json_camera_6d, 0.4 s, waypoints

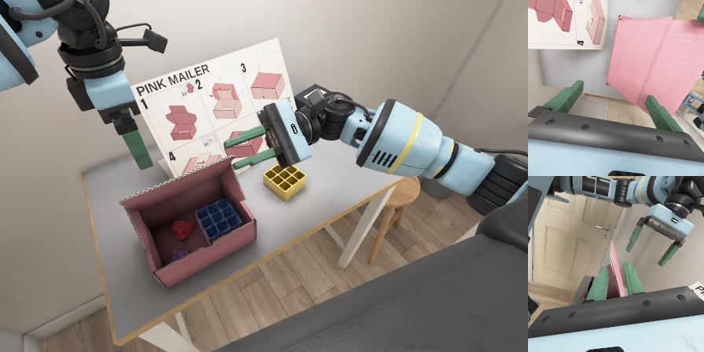R -47 -38 437, -87 37 -33, -40 -92 2, 28. L -214 -60 433, 1 68 73, 52 62 -58, 110. Base. Camera 1365, 0 -66 -76
{"right": {"position": [-0.047, -0.038, 0.437], "rotation": [0.297, -0.151, -0.943, -0.403, -0.915, 0.020], "gripper": 0.028}, "left": {"position": [-0.214, -0.060, 0.433], "rotation": [0.854, -0.390, 0.344, 0.520, 0.623, -0.585], "gripper": 0.110}, "base": [0.000, 0.000, 0.000]}

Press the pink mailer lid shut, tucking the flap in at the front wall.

{"right": {"position": [-0.051, -0.034, 0.435], "rotation": [0.310, -0.118, -0.943, -0.390, -0.921, -0.013], "gripper": 0.000}, "left": {"position": [-0.199, -0.050, 0.446], "rotation": [0.854, -0.390, 0.344, 0.520, 0.623, -0.584], "gripper": 0.110}, "base": [0.000, 0.000, 0.000]}
